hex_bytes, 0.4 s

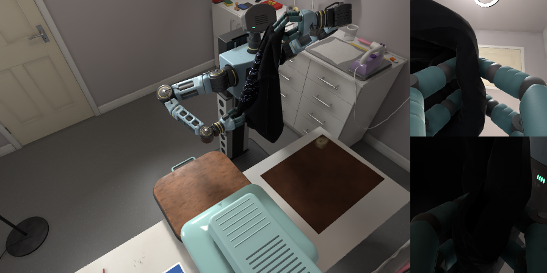R 126 904 952, 85 -8 52, -53 0 85, 1, tips 18 -4 132, 19 13 132, -19 10 132, -19 -6 132. L 229 475 942, -99 14 4, -14 -99 0, 1, tips 18 0 128, 19 -16 129, -19 -18 130, -19 0 128. Camera 1991, -6 74 67, 100 7 0

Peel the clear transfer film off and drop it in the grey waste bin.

7657D35B68E196E79CFFF8008008008008008008008008008008008008767DF85380588F7E6FFF800800800800800800800800800800800800
